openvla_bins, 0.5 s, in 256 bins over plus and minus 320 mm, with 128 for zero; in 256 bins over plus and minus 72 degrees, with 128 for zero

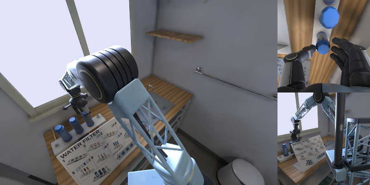R -409 147 792, -6 73 69, -80 -45 41, 49, tips 0 -38 176, 30 35 178, 0 35 178, -30 34 178. Base. Camera 1637, 0 -77 -64

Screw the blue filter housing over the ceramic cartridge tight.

129 129 127 128 130 130 35 128 132 127 128 125 128 128 125 128 128 125 128 128 128 128
